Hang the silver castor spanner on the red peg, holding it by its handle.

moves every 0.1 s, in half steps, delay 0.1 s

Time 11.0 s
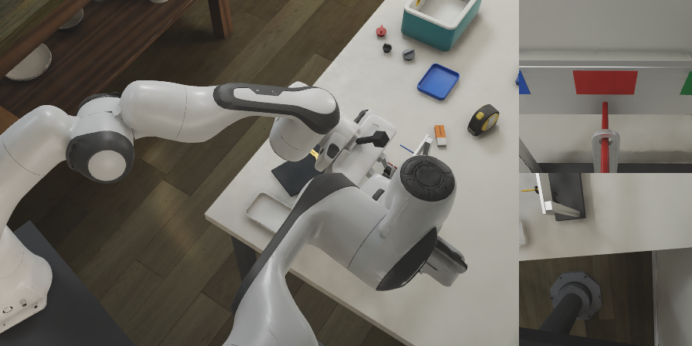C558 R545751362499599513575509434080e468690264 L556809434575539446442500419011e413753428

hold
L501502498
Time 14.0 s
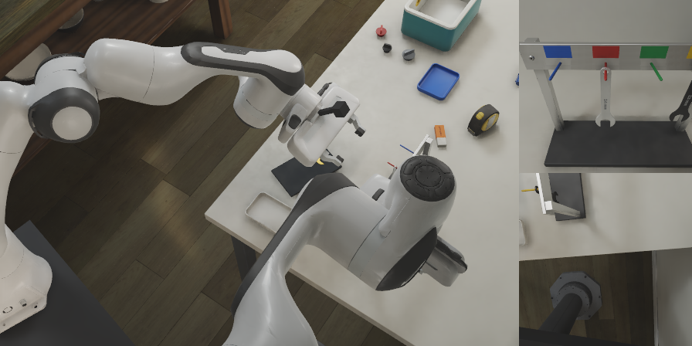C558 R545750362499599513575509434080e468690264 L536801448575539446442500419080e399733438

hold
hold
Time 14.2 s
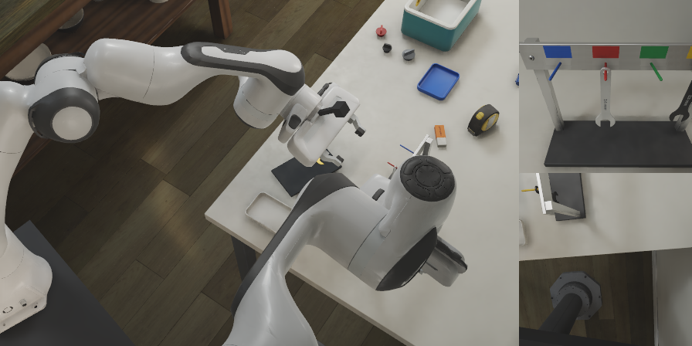C558 R545750362499599513575509434080e468690264 L536801448575539446442500419080e399733438

hold
hold
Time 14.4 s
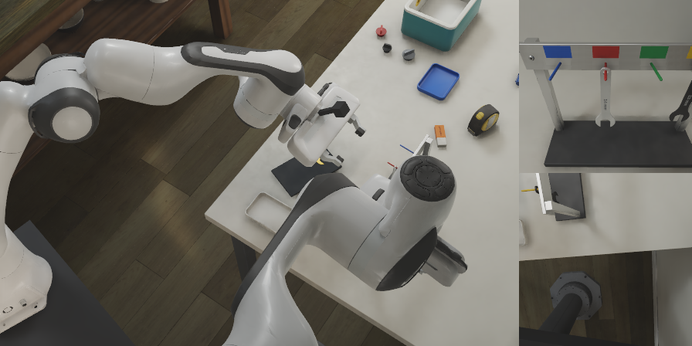C558 R545750362499599513575509434080e468690264 L536801448575539446442500419080e399733438

hold
hold
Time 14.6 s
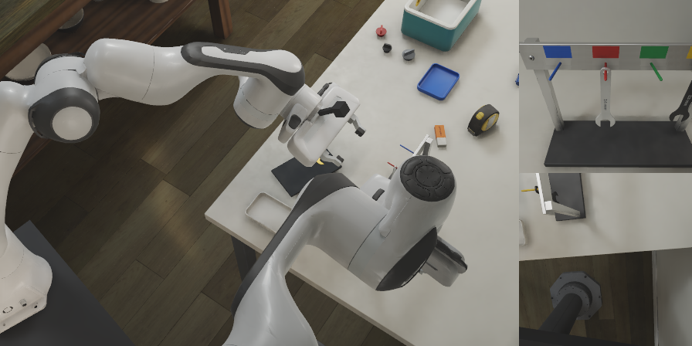C558 R545750362499599513575509434080e468690264 L536801448575539446442500419080e399733438

done
